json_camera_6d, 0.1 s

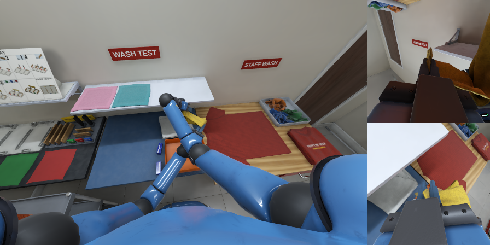R 36 -86 817, 57 13 81, 80 14 -58, 10. L 121 22 792, 55 -62 56, -82 -53 22, 7. Base. Head -6 52. Camera 1761, 0 -62 -79
{"right": {"position": [0.036, -0.086, 0.817], "rotation": [0.189, -0.982, 0.022, 0.801, 0.141, -0.582], "gripper": 0.010}, "left": {"position": [0.121, 0.022, 0.792], "rotation": [-0.159, 0.581, 0.798, -0.821, -0.527, 0.221], "gripper": 0.007}, "base": [0.000, 0.000, 0.000], "head": [-0.106, 0.906]}

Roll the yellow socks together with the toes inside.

{"right": {"position": [0.036, -0.070, 0.833], "rotation": [0.154, -0.985, 0.078, 0.756, 0.066, -0.651], "gripper": 0.005}, "left": {"position": [0.124, 0.025, 0.786], "rotation": [-0.151, 0.571, 0.807, -0.817, -0.531, 0.223], "gripper": 0.000}, "base": [0.000, 0.000, 0.000], "head": [-0.105, 0.908]}
